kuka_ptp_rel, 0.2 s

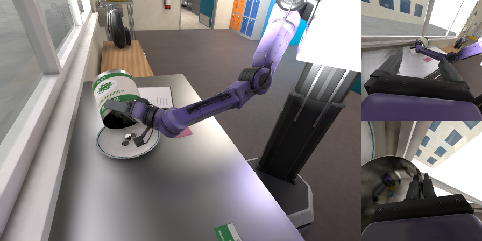R joints 36 1 -138 53 -141 53 -38, 582 -647 923, 22 -97 8, 61 20 76, 14. L joints 116 41 43 93 55 -62 76, 541 46 1115, 2 -100 -7, -100 -2 5, 94. Torso joints 786. Camera 932 -225 1257, -72 -35 -60, -47 88 5

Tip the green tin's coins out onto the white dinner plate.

R: PTP_REL {A1 0.33, A2 1.35, A3 -2.19, A4 -3.63, A5 -3.50, A6 3.84, A7 0.11}
R: GRIP(0.0)
L: PTP_REL {A1 -0.04, A2 -0.05, A3 0.02, A4 -0.07, A5 0.01, A6 -0.01, A7 0.02}
